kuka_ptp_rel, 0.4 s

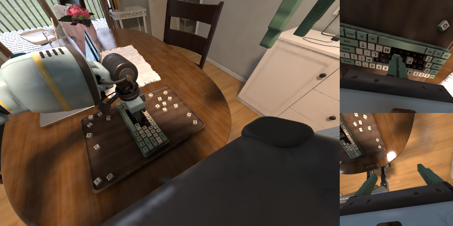R joints 46 127 19 115 -42 99 -149, 328 -373 346, 0 0 -100, 0 -100 0, 110. L joints 133 2 -105 80 -78 78 -8, 514 -52 52, 1 0 -100, 99 11 1, 3. Torso joints 301. Base. Camera 210 -36 430, 54 -29 -79, -48 -88 0

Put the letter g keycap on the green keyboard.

R: PTP_REL {A1 0.19, A2 -0.04, A3 -0.03, A4 0.18, A5 0.04, A6 0.01, A7 0.12}
L: PTP_REL {A1 1.25, A2 5.56, A3 0.90, A4 -1.15, A5 1.18, A6 2.26, A7 -17.72}
L: GRIP(27.2)
